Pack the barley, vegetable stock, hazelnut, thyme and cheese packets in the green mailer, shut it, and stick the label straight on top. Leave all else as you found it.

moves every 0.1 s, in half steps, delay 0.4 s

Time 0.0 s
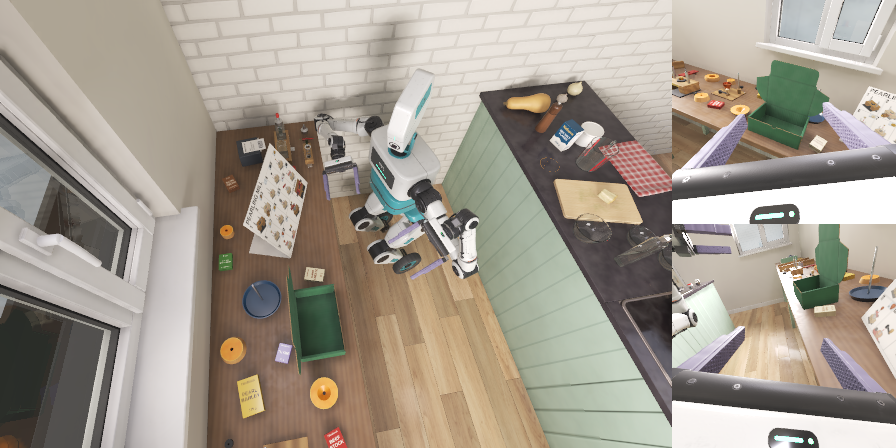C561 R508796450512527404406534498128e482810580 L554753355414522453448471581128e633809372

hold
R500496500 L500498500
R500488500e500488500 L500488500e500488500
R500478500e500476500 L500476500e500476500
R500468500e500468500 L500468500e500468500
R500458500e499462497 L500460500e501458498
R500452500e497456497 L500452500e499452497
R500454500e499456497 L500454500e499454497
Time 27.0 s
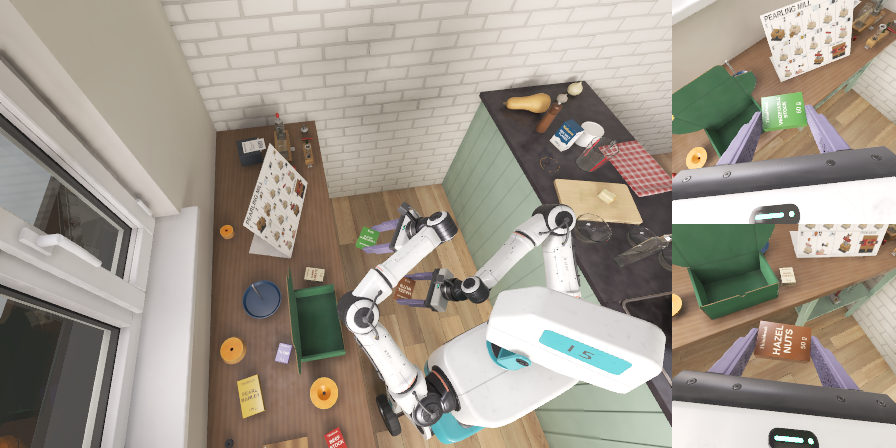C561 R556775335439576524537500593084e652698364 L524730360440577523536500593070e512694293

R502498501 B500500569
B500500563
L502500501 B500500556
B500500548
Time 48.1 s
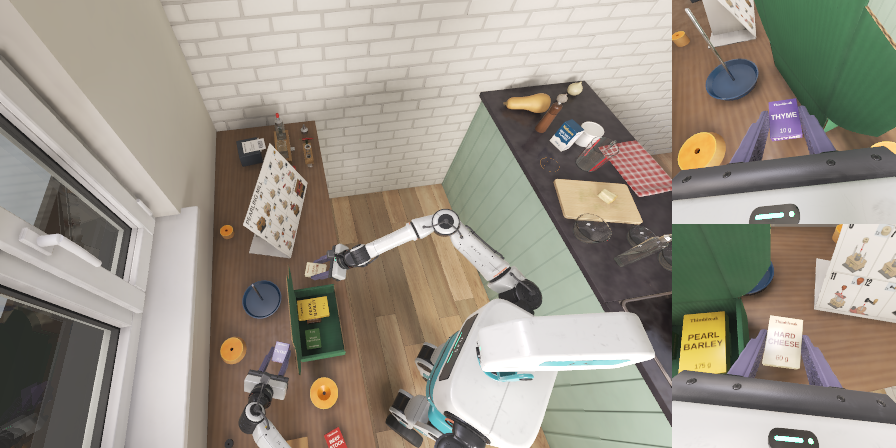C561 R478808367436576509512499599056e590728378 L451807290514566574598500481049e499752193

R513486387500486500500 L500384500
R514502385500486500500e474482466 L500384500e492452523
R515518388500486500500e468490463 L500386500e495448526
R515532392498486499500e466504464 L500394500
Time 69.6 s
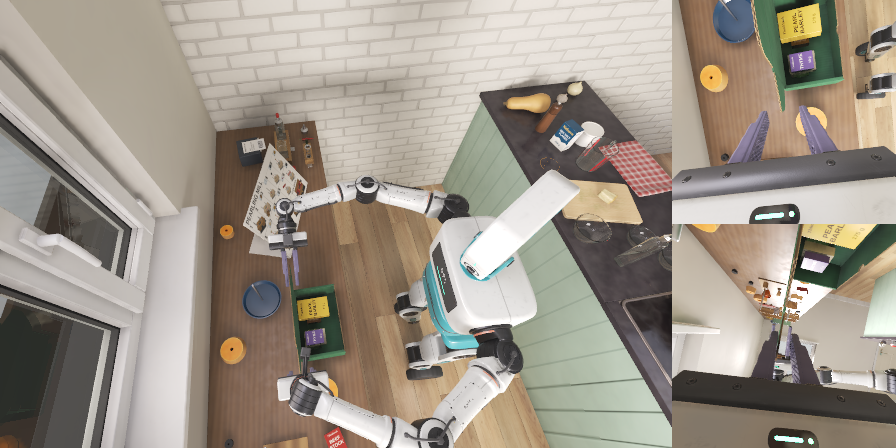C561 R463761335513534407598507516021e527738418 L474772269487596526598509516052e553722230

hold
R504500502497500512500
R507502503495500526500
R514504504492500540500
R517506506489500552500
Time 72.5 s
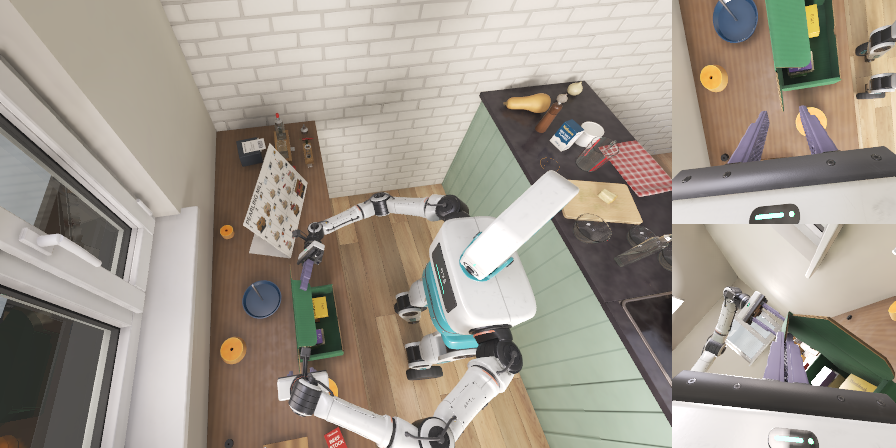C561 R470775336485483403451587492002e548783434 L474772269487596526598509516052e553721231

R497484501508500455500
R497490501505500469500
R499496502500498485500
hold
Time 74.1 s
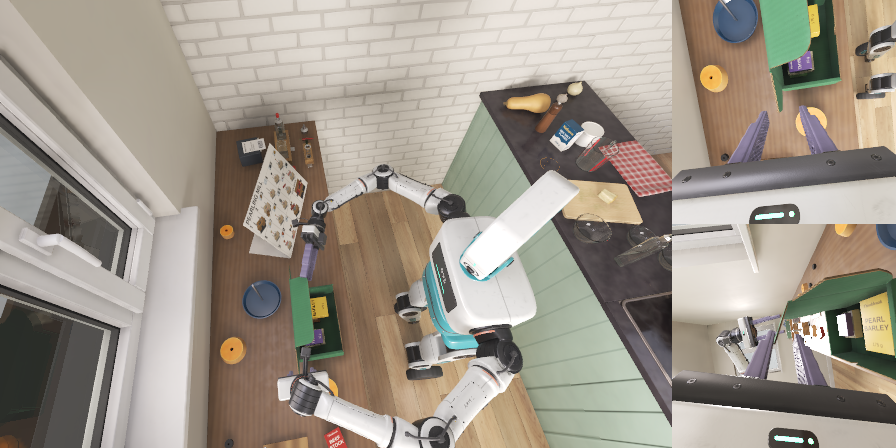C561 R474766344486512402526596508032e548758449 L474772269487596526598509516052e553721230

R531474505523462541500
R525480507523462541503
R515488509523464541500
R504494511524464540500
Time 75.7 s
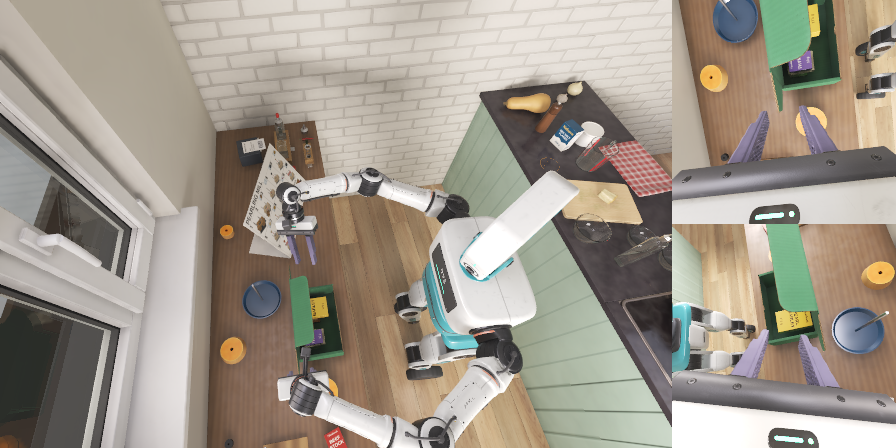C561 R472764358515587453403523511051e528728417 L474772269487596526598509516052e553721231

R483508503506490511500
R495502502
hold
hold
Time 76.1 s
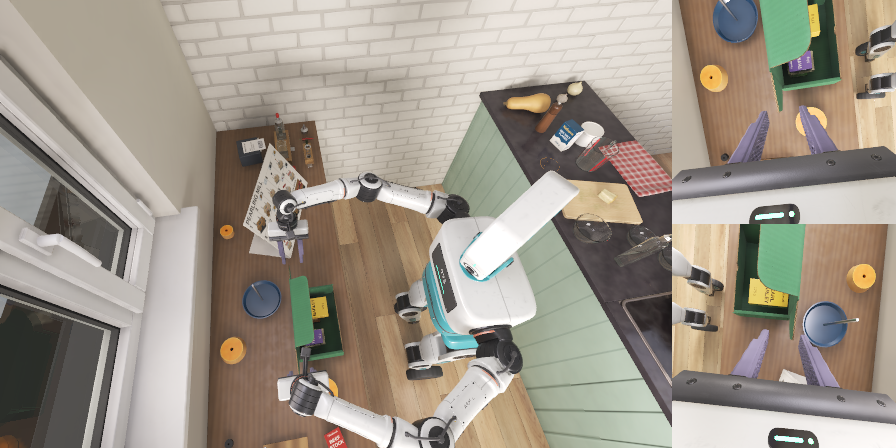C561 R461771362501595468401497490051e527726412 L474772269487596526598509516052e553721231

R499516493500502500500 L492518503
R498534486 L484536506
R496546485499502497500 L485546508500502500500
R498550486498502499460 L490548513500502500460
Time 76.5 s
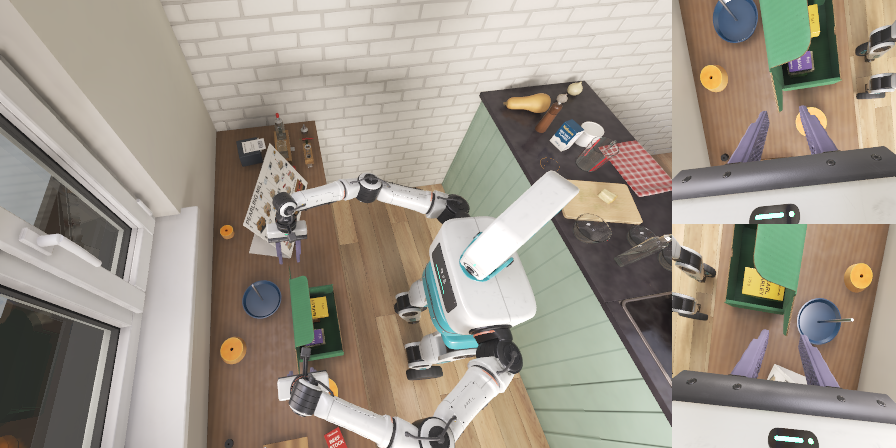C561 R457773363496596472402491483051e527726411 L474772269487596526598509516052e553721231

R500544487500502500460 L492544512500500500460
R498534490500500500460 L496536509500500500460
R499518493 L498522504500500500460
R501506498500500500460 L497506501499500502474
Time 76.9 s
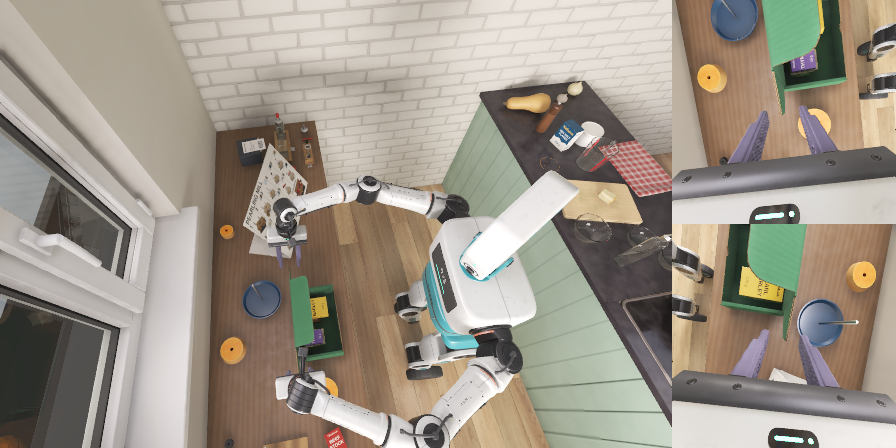C561 R457779360496596471402492485051e526729411 L471779270488596526598509515052e551724232

R500500500500500500479
hold
hold
hold
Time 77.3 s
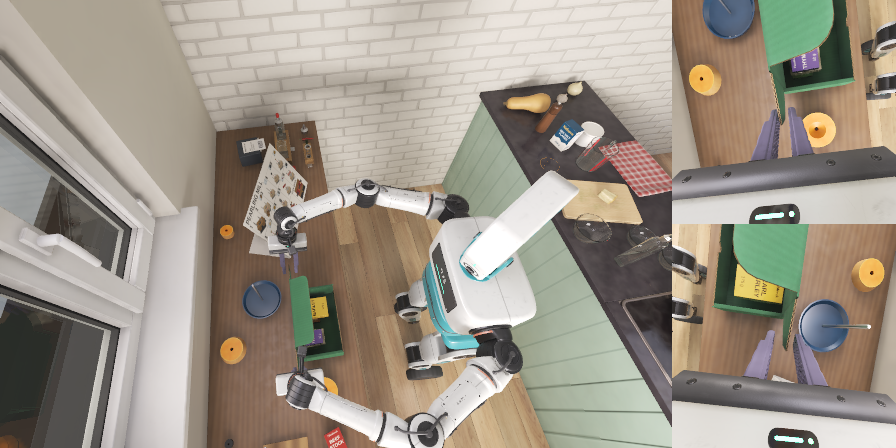C561 R457786358496596471401492485032e526733411 L470787272488596526599508515015e550727233

hold
hold
hold
hold
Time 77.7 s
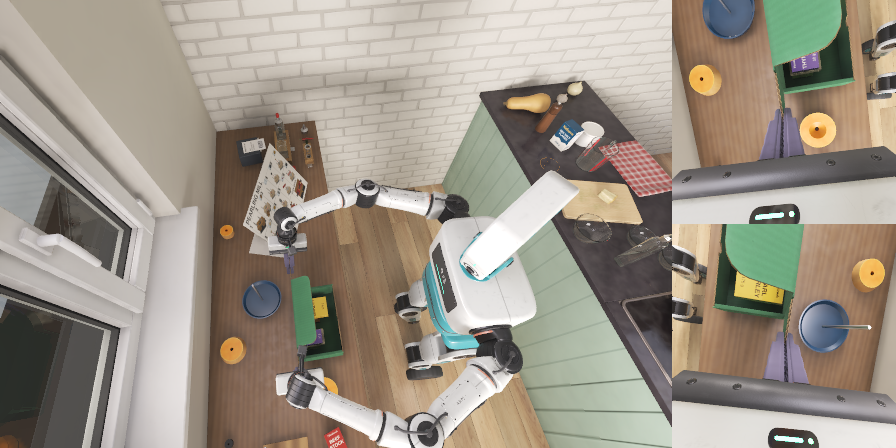C561 R457787358496596471402492485002e526733410 L470787273488596526599508515002e550727233

L498498499
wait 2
R505500503499512502500 L506498501502486501500
R514500502497526501500 L513498501504472502500
R522500501496540500500 L520498505505460504500
R527502499496550500500 L524500509505450503500
R528502497495552497500e518492550 L525500512506446501500
R529502496495554497500 L525500514506446501500
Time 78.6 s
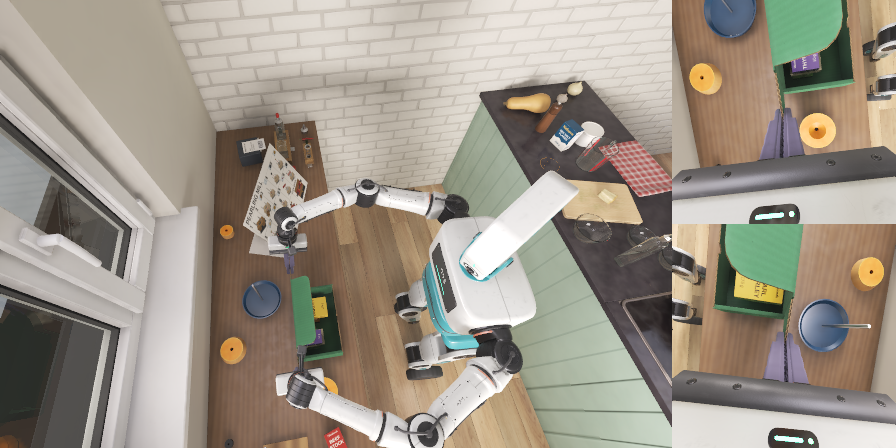C561 R457787358495596471401491489002e526733413 L470787273487596526598508519002e550727232

R528502491495556497500 L521502516506446501500
R527504488495554497500 L520502518506446501500e515480492
R524502487495554497500 L519502522505444503500
R523502484495554497500 L516500523505444503500
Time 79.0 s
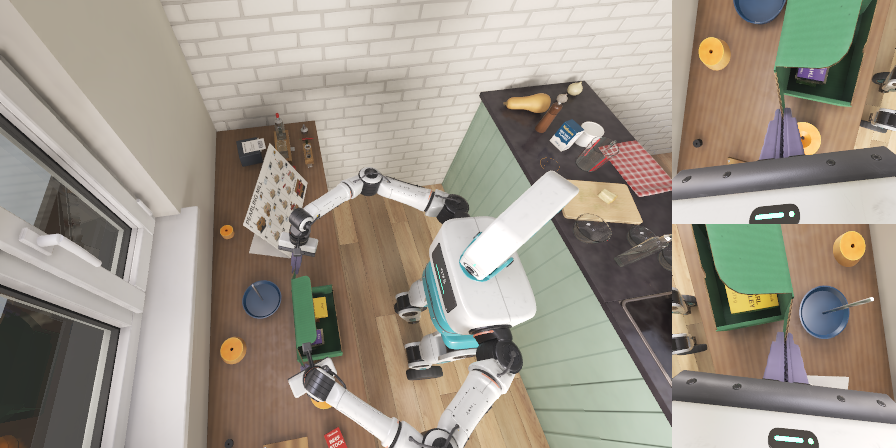C561 R462787358484594471403491523002e530733425 L475787274476595522585510552002e557725224

R522504481495554497500 L513502524506446501500
R521504479495554497500 L511502525506446501500
R517502477494554499500 L508502526507446503500
R515502476493554501500 L507502528506446505500
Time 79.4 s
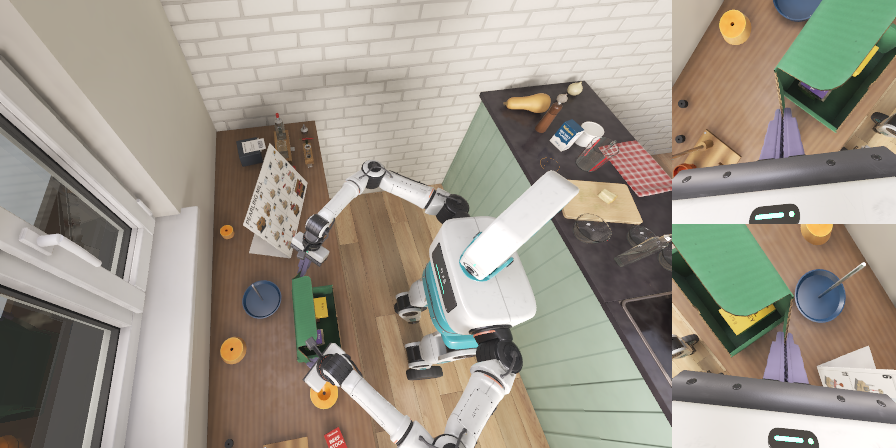C561 R468788355472593476421492561002e532731430 L480788278467593514556508582002e561722222

R517506477491552505500 L507504528506448511500e481480531
R519512478490548513500 L511510525505452518500
R526522488489534528500 L520522518501466531500
R532534497490516541500 L528534511495482544500
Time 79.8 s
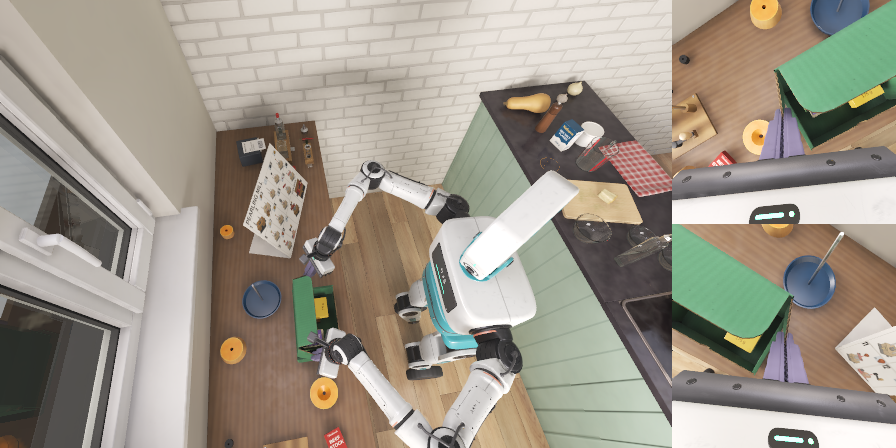C561 R472788351464592485453496588002e531729427 L482788284462592503518504598002e558718226

R531540504492504547500 L531540505491494549500
R526542505492500545500 L525540503490500546524
R518534504495498535500 L515532500489502537500
R510524502498498523500 L508522502491502524500e476528518
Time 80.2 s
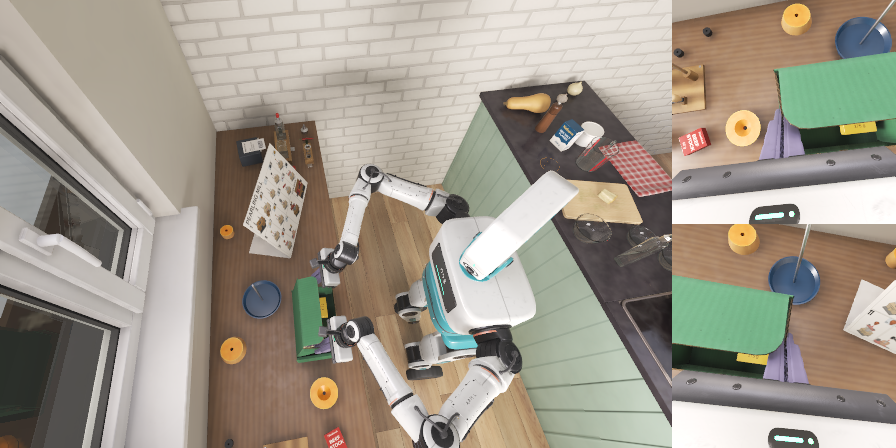C561 R476791346448585493486500599002e530730424 L485791289449585492483499599002e555716231

R505514503499498511500 L502510501495500511500e486510516
hold
R500502500
L500500500
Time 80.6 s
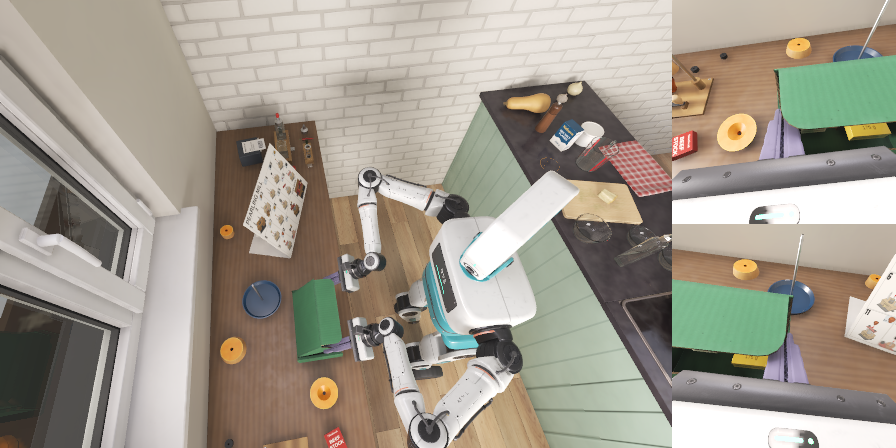C561 R482799347422561489487501599002e530739428 L491799290422561488483498599002e551724232

hold
hold
hold
hold
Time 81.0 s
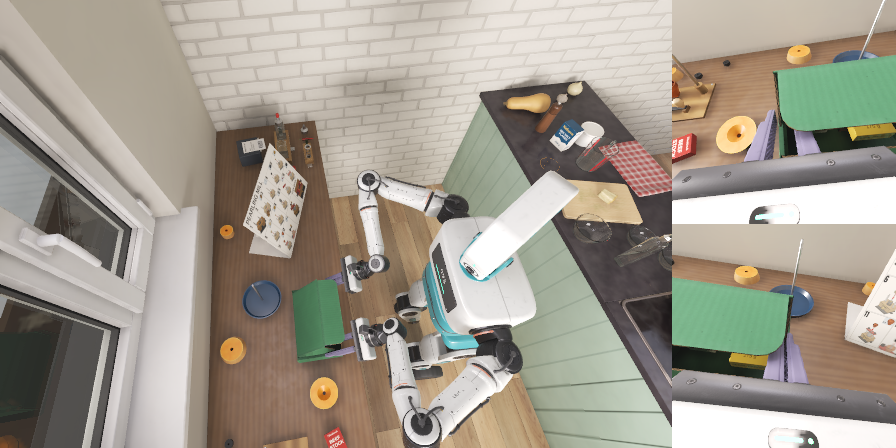C561 R482800347418557488486500599002e530742427 L491800290419557487483499599026e549726234

hold
L500502500
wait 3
L521486503500502500500
L543472507497504497500
L560464508495508482500
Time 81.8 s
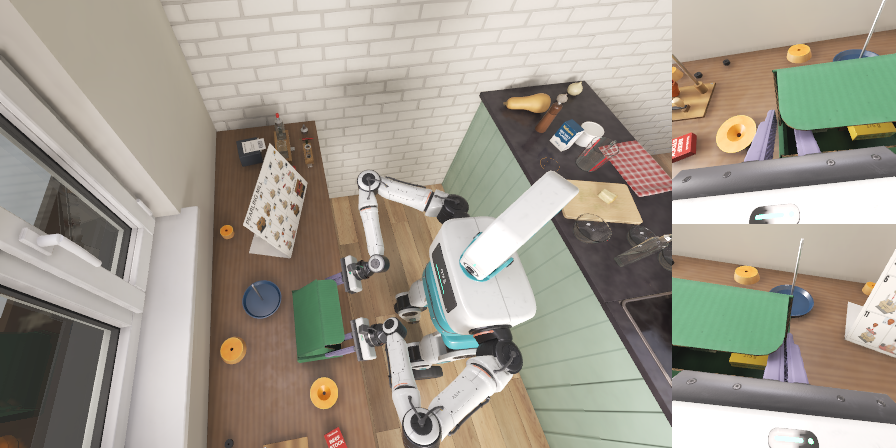C561 R482800347419557488486500599002e530742427 L491801290419557486483499599026e549726234

L569462508493510464500e534436485
L574464508490512451500e539426487
L575464510489514444500
L575462509489516442500
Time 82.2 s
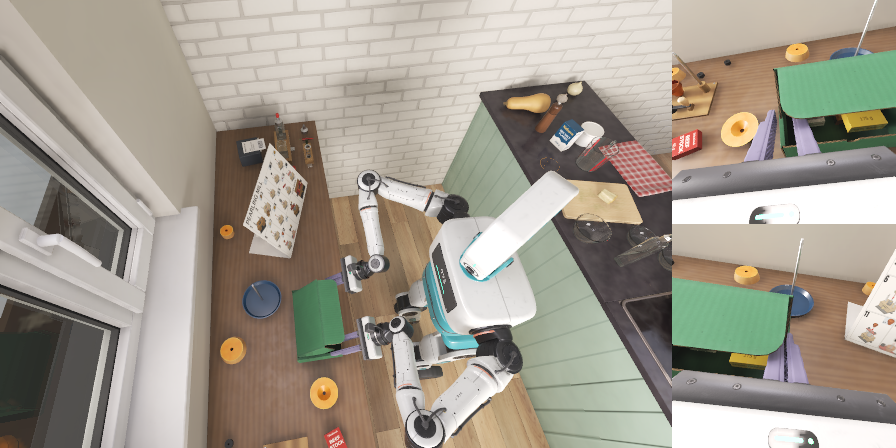C561 R482800347419557488486501599002e530742427 L498797291421559488486501599026e550724233

L577460509489516442500
L579460510488514441500
L574456512488516441500
L557448515485520442500
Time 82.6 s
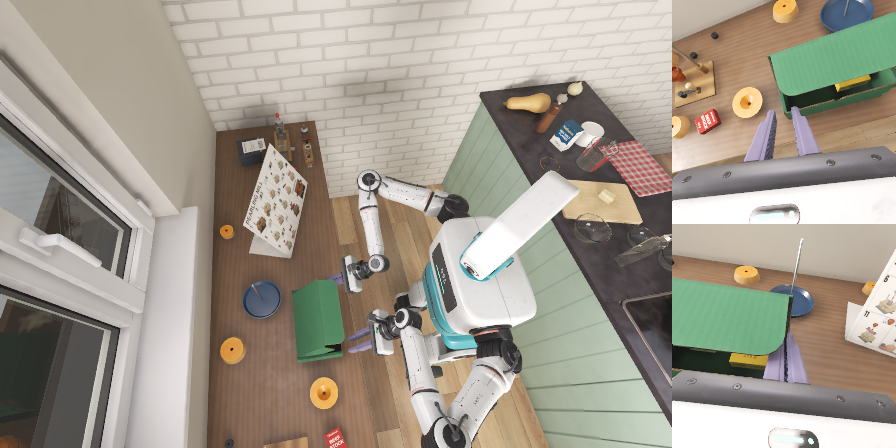C561 R482800347419557488486500599002e530742427 L512789293442580488496511599026e558710230

L534438522481524447500
L494428532474528457500e458468600
L459424541471534467504e468452626
L433432544474544479500e490442636
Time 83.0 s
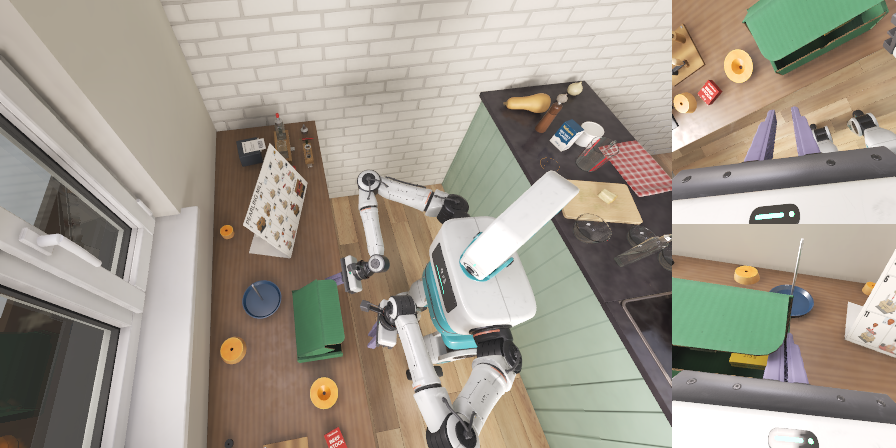C561 R482800347419557488486500599002e530742427 L529780294479597485515519597026e560704232

L417448545482550492513e505450626
L413476541493554501500e503478579
L412504537505558509513e495502526
L417524532513558515500
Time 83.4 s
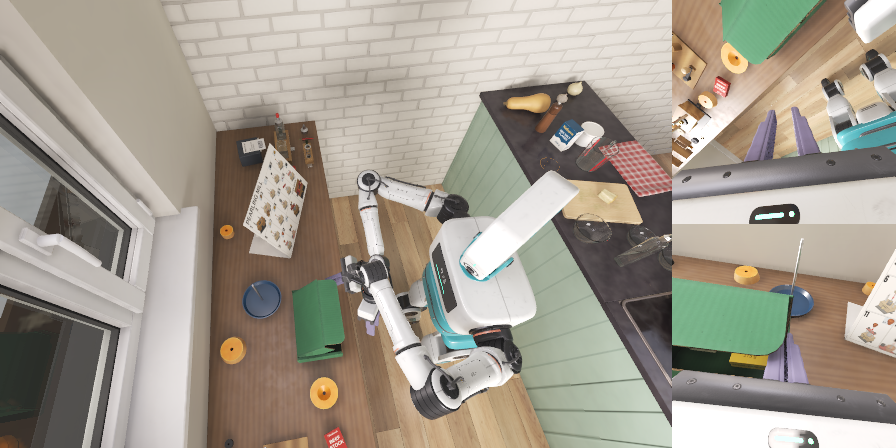C561 R482800347419557488486500599002e530741427 L527763302507593465547528584026e553696253

L421532532518558517510
L425536534520558518500
L429536533518554517507
L440538530517548515500
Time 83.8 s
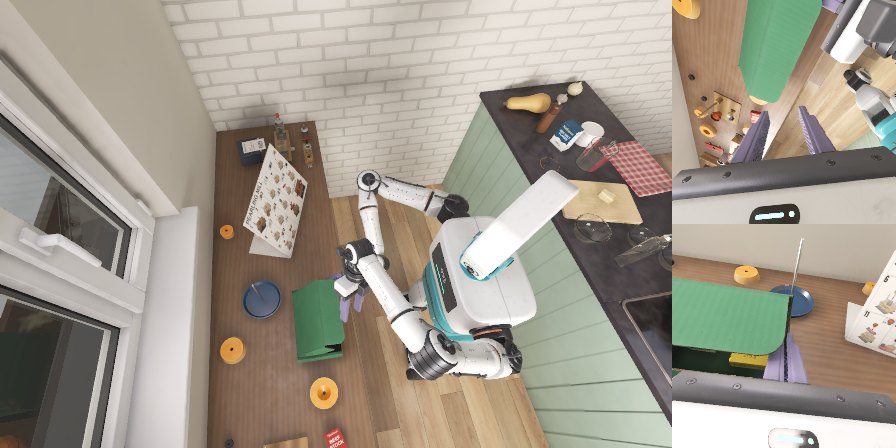C561 R482800347419557488486500599002e530741427 L509759312491592463577531556049e552691272

L453542525515538511500
L472544513508522506500
L489542506
L499526502502502501500
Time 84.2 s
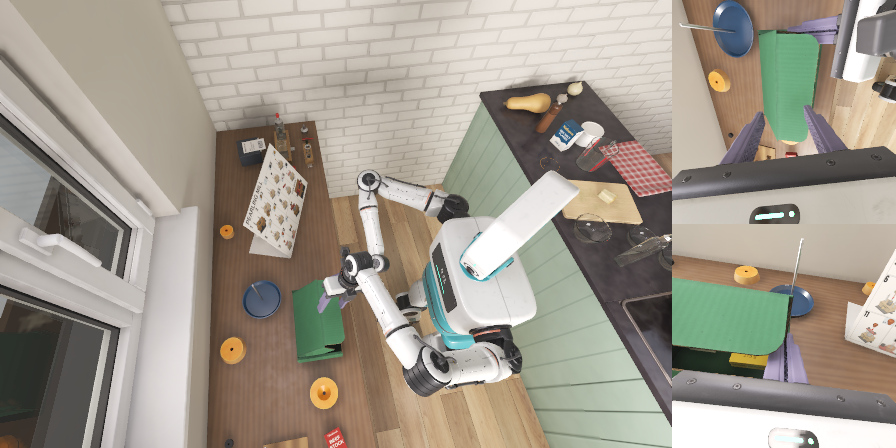C561 R482800347419557488486500599002e530741427 L493767319468593484590535525066e550696264

hold
hold
hold
R500502500499500497524
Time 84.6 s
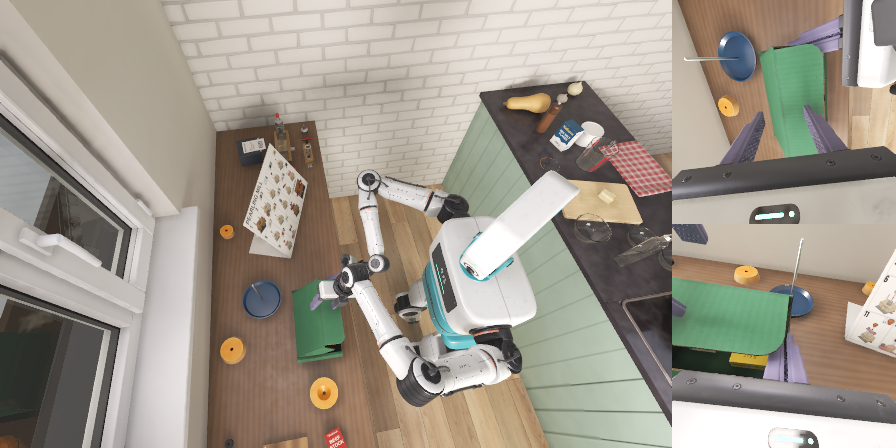C561 R482800347419557488486500599002e530741427 L488776322463593494592537514066e547702260

hold
hold
hold
hold
hold
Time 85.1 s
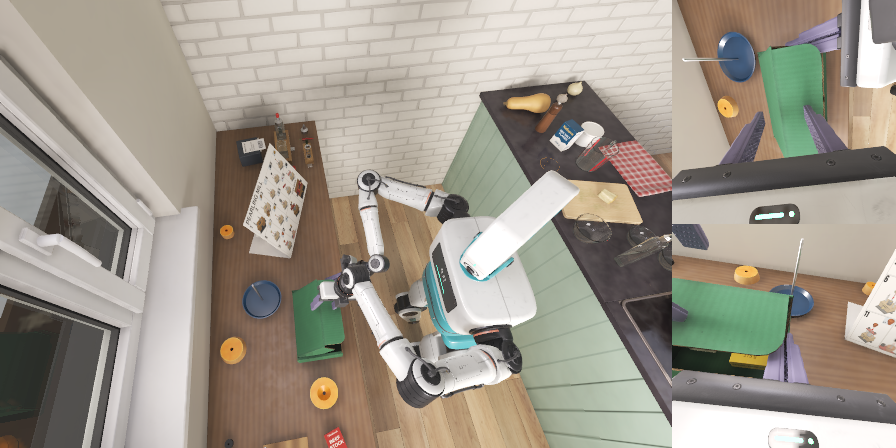C561 R482800347419557488486501599002e530741427 L489776322463593495592538514066e547703259

hold
hold
R504500500500500500497
R522506504e500502500
R540512510e501504503
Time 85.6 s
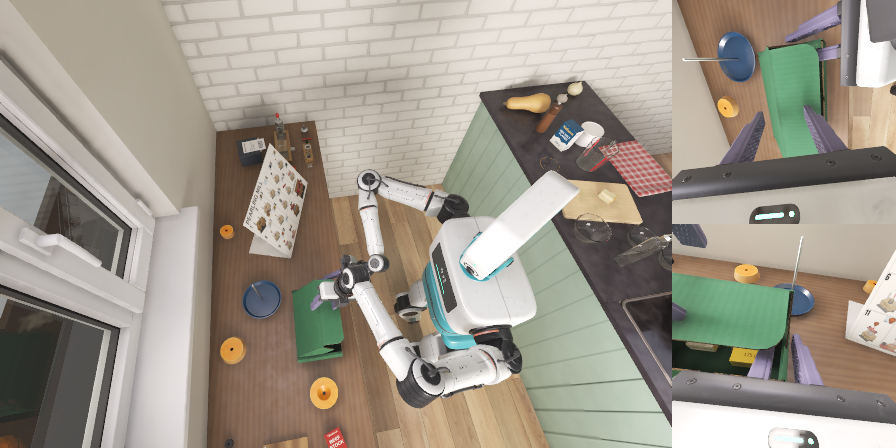C561 R482801347419558488486501599026e530741428 L488776322463593495592538514066e547703259

R540510532502498501500e511502523
R529502551502498501497
R508474554500498500500
R490446546501496498500
R481416527503492495500e539438553
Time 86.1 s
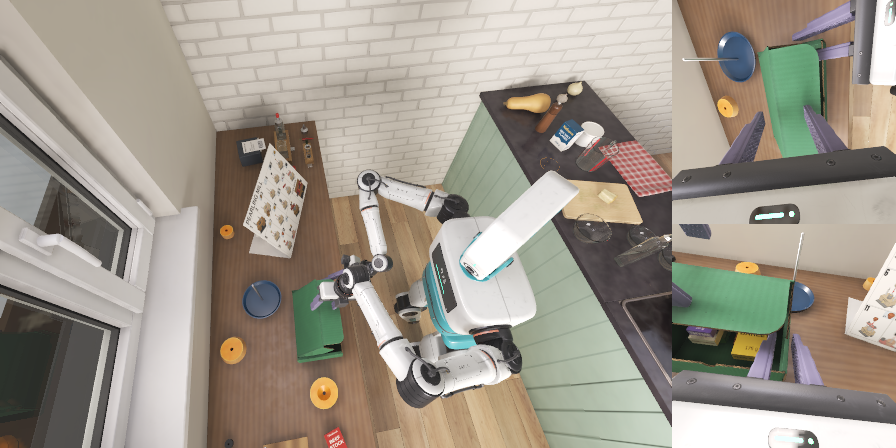C561 R487802348419558488486501599023e531742428 L488776322463593495592537514066e547703259

R478398510502488492500e539430540
R463404503502480490500e543442540
R446424502502470486497e546456539
R431466501503462479500
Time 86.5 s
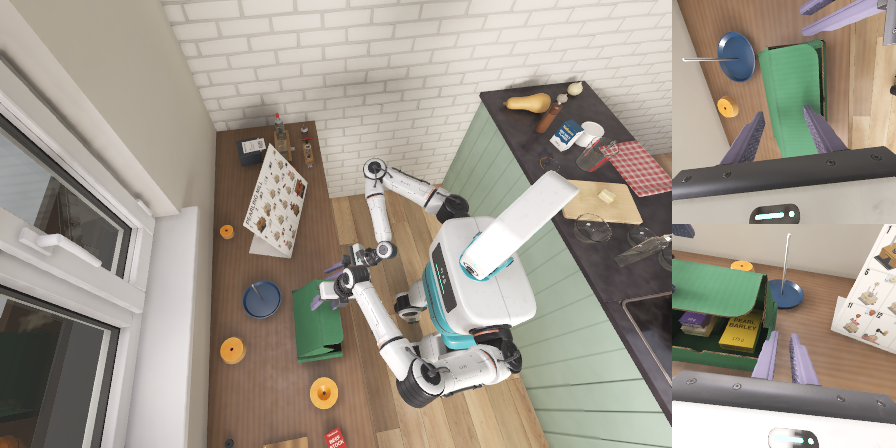C561 R490796359420558486483500599020e538738441 L488776322463593495592537514066e547703259

R428510499503456479500
R440546501502462486500
R454570499503472488490
R457572482504470486500
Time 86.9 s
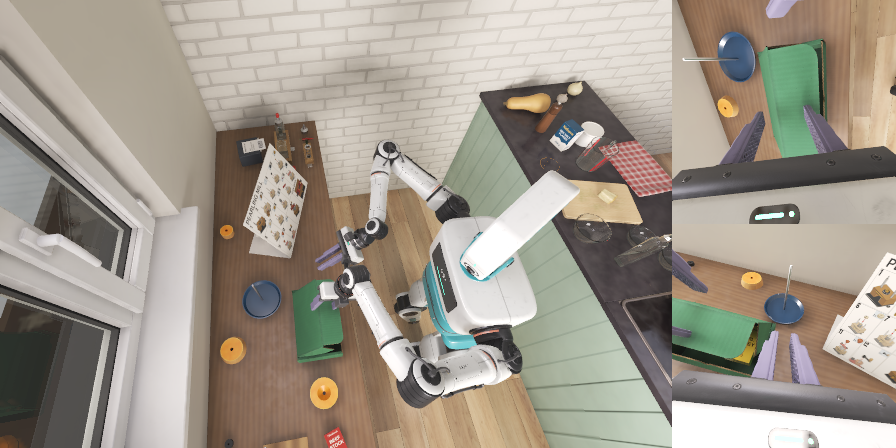C561 R482776361428565476468500595020e547725450 L489776322463593495592538514066e547703259

R449556467505466485495
R445536461504464482500
R448522460504464482500
R455516459502466486500 L498504499500500500492
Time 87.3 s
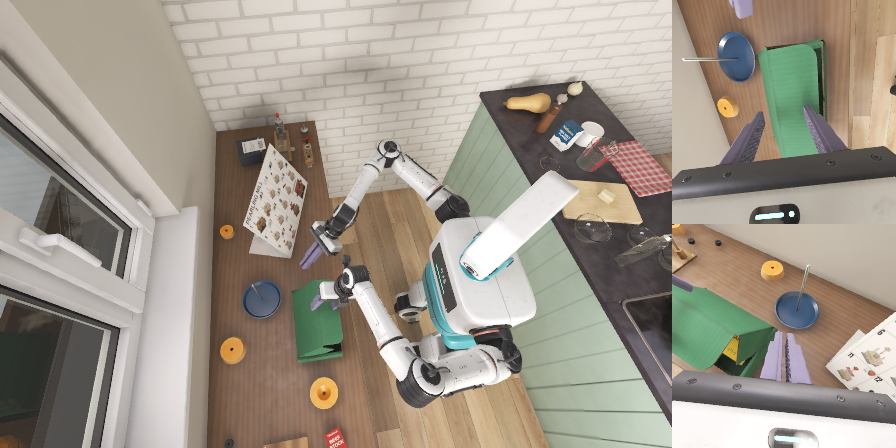C561 R468784361446574459444505583004e547727450 L489776322463593494592538514066e547703259

R464518459502472490500 L498514499
R468522461502478490500 L500520500
R472530456502482492500 L500524500
R485552438502486496500 L500530500500500500492
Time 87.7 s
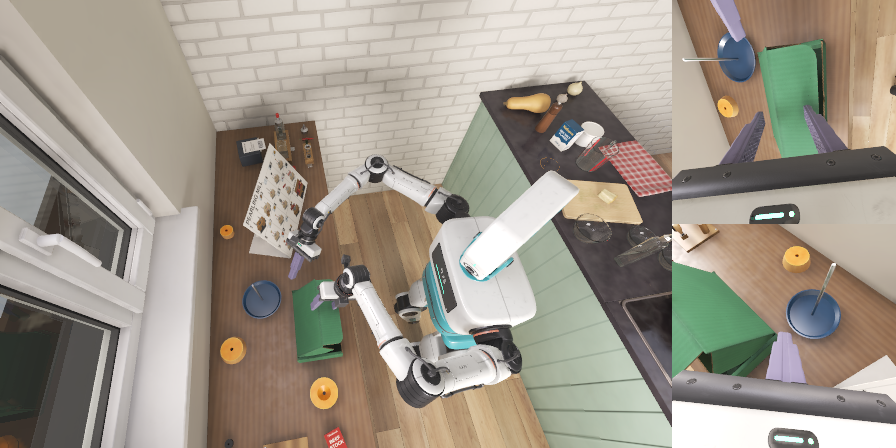C561 R456793353469581450425512565000e534733435 L489776322463593495592537514066e547703259

R494566427503492499500 L503536499500500500489
R503560431 L502538501e496506505
R512546441 L498536499498500504500e497504507
R516534450 L503528499495500515500e500498504
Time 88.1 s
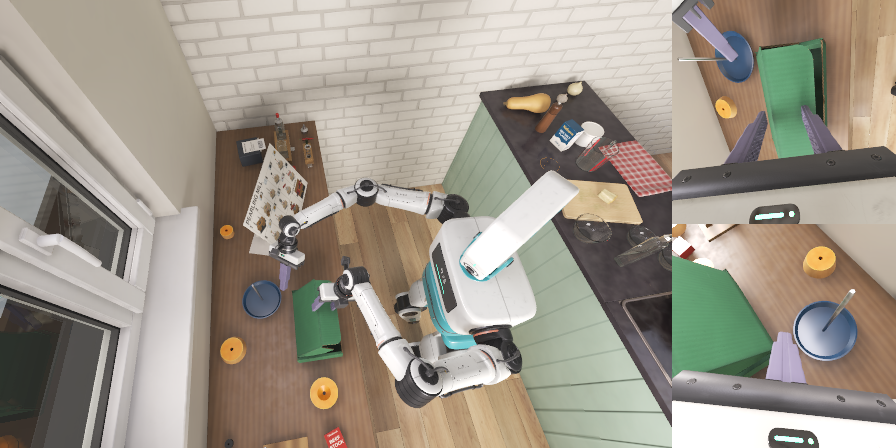C561 R449798343487583446415519549000e526740412 L488780322463593495592538514058e546704259

R517524453 L505520498495500526500e504488506
R519520458 L507516499495500531500
R517516468 L509520500495500531500
R508508482 L509524500495498531500
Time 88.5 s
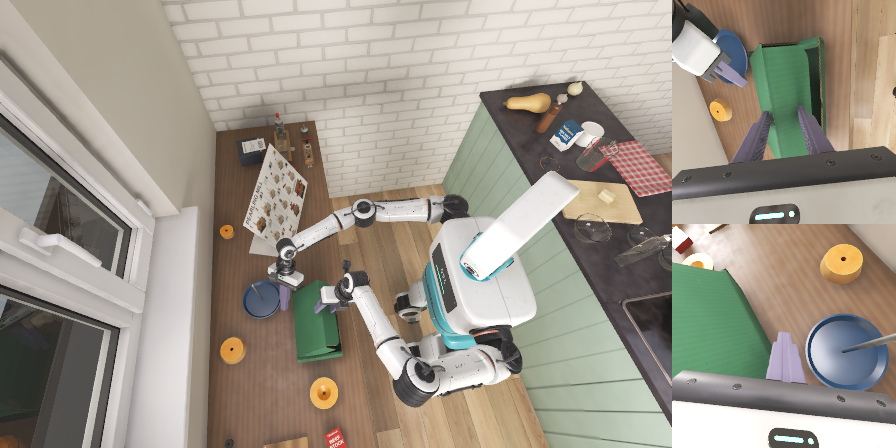C561 R451810328490584446413519546000e524746397 L489787322462592494591539514047e545706260

L509526500495498529500
L511528501495500524500
L511528501496500522500
L509530500495500520500
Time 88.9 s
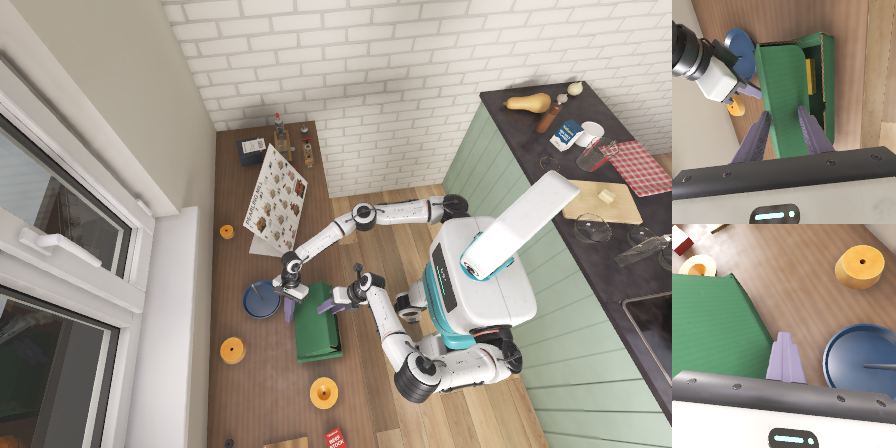C561 R454815319489584447413519547000e525748395 L490791322445583492582555512047e545703262

L509528500496500514500
L508522502500500500500
L508514502503498484500
L506510501504498473500e507490475
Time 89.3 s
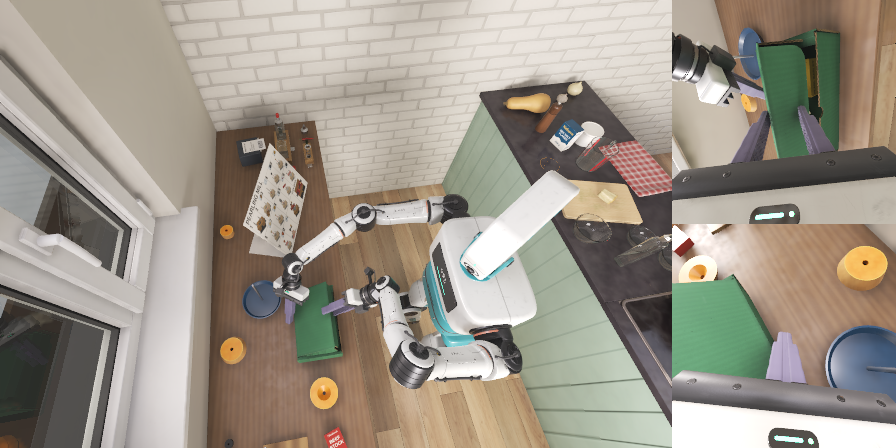C561 R455815318489584447414519547000e525748394 L493797323427568489567574510047e543706270

L506508501505500469500e509488467
L508510502506500468500e506496468
L508514502505500469500
L510524502505500476500
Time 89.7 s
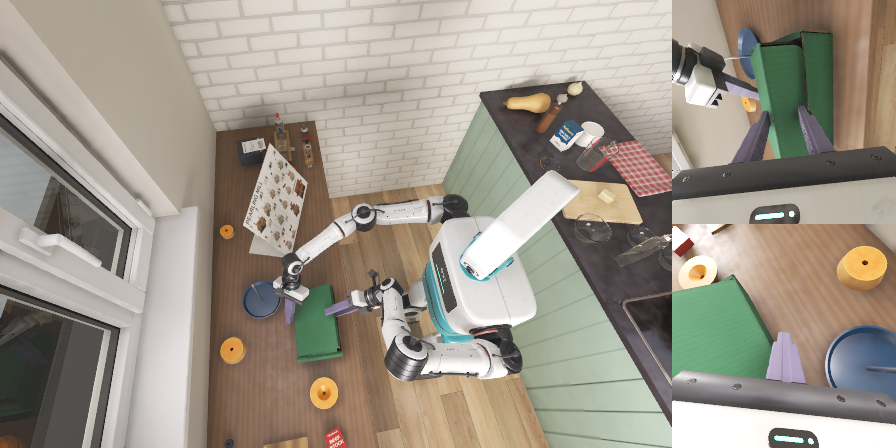C561 R455815318489584447414519547000e525748394 L496801323427567489567574510047e541709272

L510532502503500484500
L508536502
L506536501
L502534501
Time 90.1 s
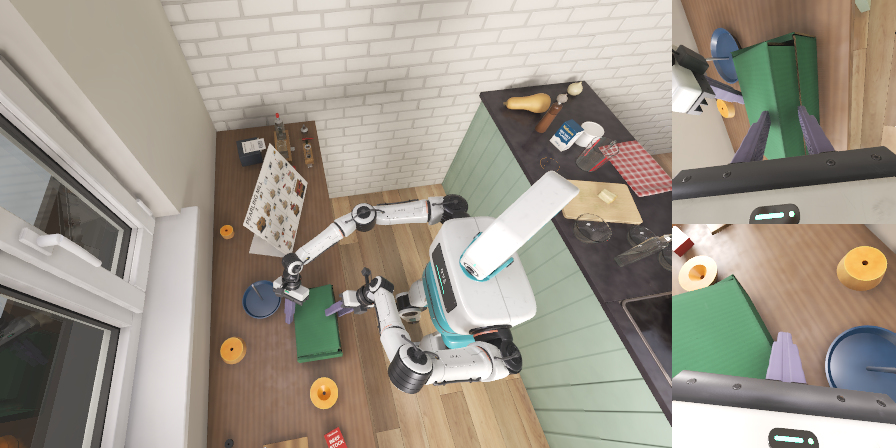C561 R455815318489584447414519547000e525748394 L497803323442581491580559512047e543707266

L502530501
L500516500
L500506500
hold
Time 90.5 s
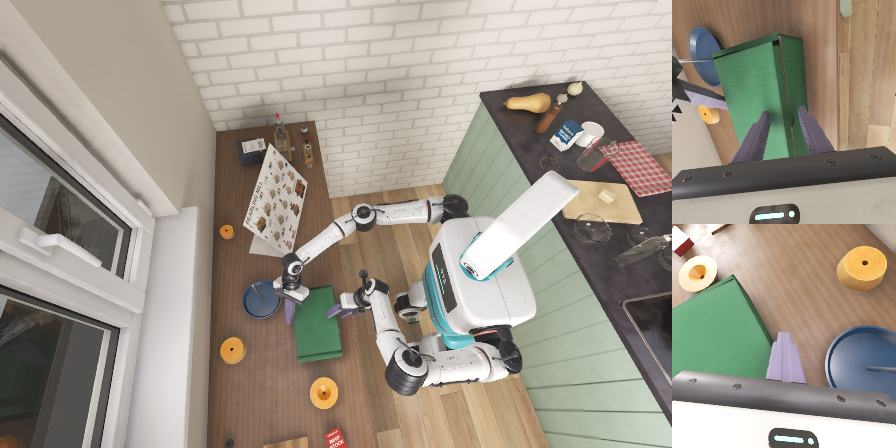C561 R455815318489584447414519547000e525748394 L499810323450586492585551513047e541712266

hold
R496478509 L508484502
R492450523500500500510 L518462504
R490422540500500500508 L524436505501500498500e520454490
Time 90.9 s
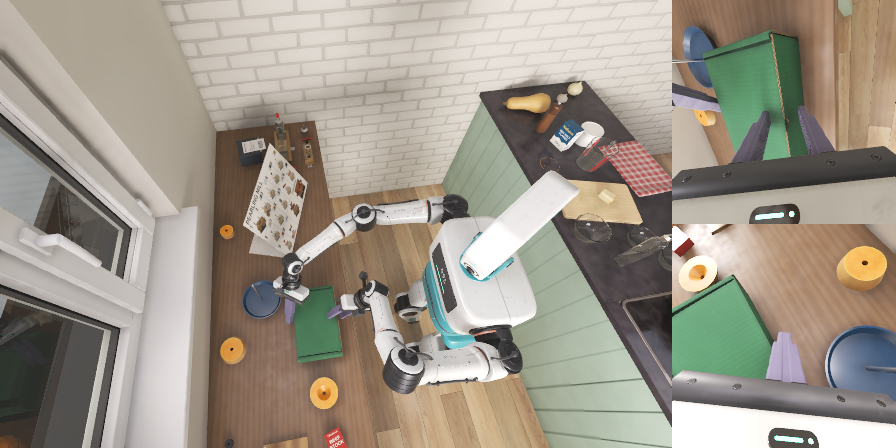C561 R455815318489584447414519547000e525748394 L499814323449586492585551513047e540714267

R492410556500498500529 L529424505501500498505
R502422580 L525436503
R515442600499500497540 L519458502
R521456607499500497540 L507478503
